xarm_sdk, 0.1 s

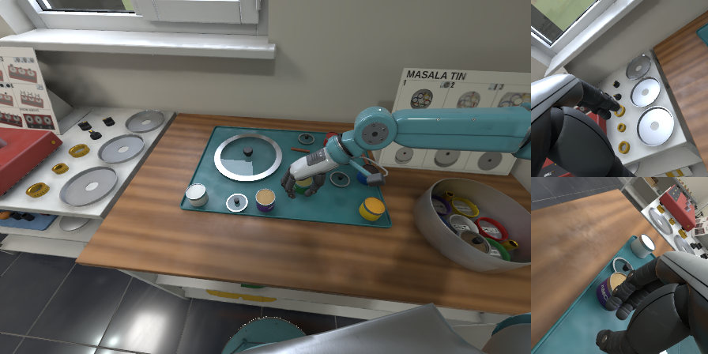R 430 -161 86, 1 3 -100, 23 97 3, 22, tips 15 28 124, 24 65 125, 7 65 125. L 387 415 398, 0 0 -100, -100 0 0, 96, tips 15 12 123, 21 -106 124, 4 -106 125. Base. Head -11 50. Camera 169 -15 494, 62 -13 -77, -20 -98 0
right.set_servo_cartesian([430.4, -160.6, 85.9, 178.3, 0.0, 167.0])
right.set_gripper_position(198)
right.move_thumb(15.3, 28.0, 123.8)
right.move_index(23.7, 65.5, 125.1)
right.move_middle(6.6, 65.3, 125.0)
left.set_servo_cartesian([386.7, 415.4, 398.2, -179.9, 0.1, -90.1])
left.set_gripper_position(850)
left.move_thumb(15.1, 12.0, 123.1)
left.move_index(21.2, -105.6, 124.2)
left.move_middle(4.1, -106.2, 125.3)
base.move(0.0, 0.0, 0.0)
head.move(-11.4, 50.5)

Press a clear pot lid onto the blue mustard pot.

right.set_servo_cartesian([449.4, -108.1, 85.7, 177.8, 0.7, 169.5])
right.set_gripper_position(197)
right.move_thumb(15.0, 27.3, 123.8)
right.move_index(23.6, 65.2, 125.1)
right.move_middle(6.6, 65.5, 125.1)
left.set_servo_cartesian([386.7, 415.5, 398.2, -179.9, 0.0, -90.1])
base.move(-0.1, -0.2, 0.0)
